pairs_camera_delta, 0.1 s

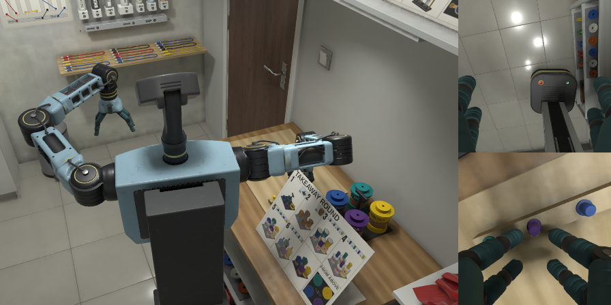R 297 128 1726, -1 79 61, -100 -1 -1, 24, tips 18 -19 132, 19 21 131, -19 21 131, -19 -21 131. L -432 -93 1551, -2 79 61, 97 -12 19, 112, tips 19 66 131, 19 -66 131, -19 -66 131, -19 66 131. Base. Camera 1207, 2 -79 -61

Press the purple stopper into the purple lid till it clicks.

R: position x=+0 y=+9 z=+7 grip=-10 thumb thumb_x=+0 thumb_y=+6 thumb_z=+0 index index_x=+0 index_y=-5 index_z=+0 middle middle_x=+0 middle_y=-6 middle_z=+0 ring ring_x=+0 ring_y=+6 ring_z=+0 | L: position x=+0 y=+0 z=+0 rotation rx=-0.1 ry=+0.0 rz=+0.0 | base forward=+0 left=+0 turn_left=+0.0
